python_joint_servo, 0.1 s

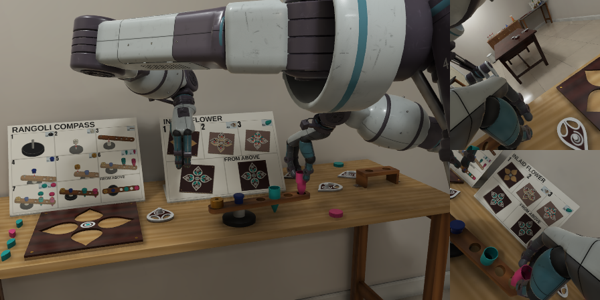R joints 68 33 -66 126 22 -91 58, 582 16 126, 3 -4 -100, 97 26 1, 25, tips 22 36 153, 34 80 154, 9 82 154. L joints 113 50 -105 85 112 -106 -146, 650 370 175, 0 0 -100, 100 0 0, 8, tips 21 -44 153, 34 -72 155, 9 -72 154. Torso joints 477. Base. Camera -558 493 514, 95 -20 -25, -21 -98 -2
right.servo_j([1.189, 0.570, -1.156, 2.202, 0.383, -1.592, 1.020])
right.gripper.move(0.025)
right.move_thumb(0.022, 0.036, 0.153)
right.move_index(0.034, 0.080, 0.154)
right.move_middle(0.009, 0.082, 0.154)
left.servo_j([1.976, 0.881, -1.834, 1.481, 1.952, -1.845, -2.543])
left.gripper.move(0.008)
left.move_thumb(0.021, -0.044, 0.153)
left.move_index(0.034, -0.072, 0.155)
left.move_middle(0.009, -0.072, 0.154)
torso.move(0.477)
base.move(0.000, 0.000, 0.000)

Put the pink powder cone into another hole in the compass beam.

right.servo_j([1.168, 0.572, -1.166, 2.186, 0.357, -1.566, 1.020])
right.gripper.move(0.009)
right.move_thumb(0.024, 0.057, 0.147)
right.move_index(0.033, 0.071, 0.151)
right.move_middle(0.008, 0.071, 0.150)
left.move_middle(0.009, -0.072, 0.155)
